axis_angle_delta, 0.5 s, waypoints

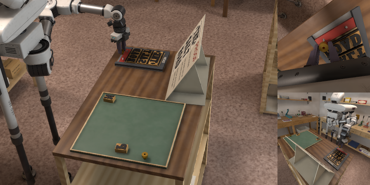R 517 382 76, 1 0 -100, 33 95 1, 25. Base. Camera 1181 -1363 1226, -25 75 -61, 96 28 -5

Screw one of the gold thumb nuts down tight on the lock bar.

position: 0.1 0.0 -1.8; rotation: 0.60 0.57 -0.57 0.5; gripper: 1.5
